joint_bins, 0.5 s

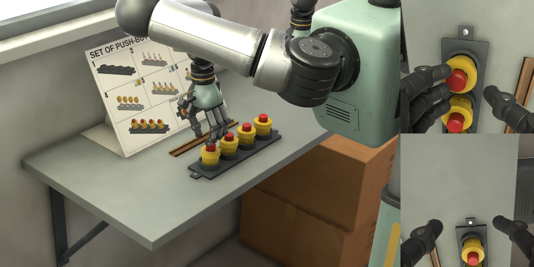R joints 122 52 -121 130 -74 11 -16, 416 -251 154, 1 0 -100, -100 -1 -1, 55, tips 0 -37 145, 23 103 129, 0 36 147, -23 100 131. L joints 105 28 -112 116 -71 11 -4, 427 112 98, -11 -1 -99, 99 1 -11, 36, tips 0 27 144, 23 -26 146, 0 -27 146, -23 -25 147. Torso joints 691. Base. Camera -557 1239 942, 58 -65 -49, -73 -68 3

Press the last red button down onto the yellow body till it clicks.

128 128 128 128 128 128 128 112 128 128 128 128 128 128 128 128 128 128 128 128 122 126 125 120 131 123 122 75 128 128 128 128 128 128 128 128 128 128 128 128 128 128 128 128
